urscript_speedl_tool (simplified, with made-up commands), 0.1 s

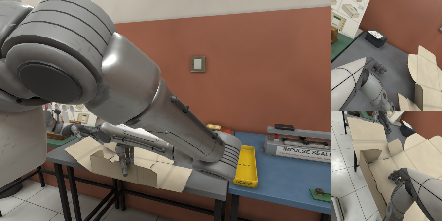R -171 435 691, 4 96 -27, -13 28 95, 104, tips 7 -23 127, 25 124 127, 6 128 125, -11 120 127. L -387 411 943, 84 46 -28, -20 -22 -95, 104, tips 9 10 133, 25 -113 135, 6 -113 135, -11 -113 131. Base. Camera 1265, -1 28 96, 100 2 0

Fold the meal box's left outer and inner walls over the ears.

right: speedl(in_tool([0.000, 0.000, 0.000, 0.00, 0.00, 0.00]), a=5)
right: rq_move(0)
right: set_thumb([0.008, -0.013, 0.004])
right: set_index([0.000, 0.016, -0.001])
right: set_middle([0.000, 0.000, 0.000])
right: set_ring([0.000, 0.000, 0.000])
left: speedl(in_tool([0.100, -0.022, 0.163, -0.44, 0.07, -0.16]), a=5)
left: rq_move(0)
left: set_thumb([0.000, 0.000, 0.000])
left: set_index([0.000, 0.000, 0.000])
left: set_middle([0.000, 0.000, 0.000])
left: set_ring([0.000, 0.000, 0.000])
set_base([0.000, 0.000, 0.00])
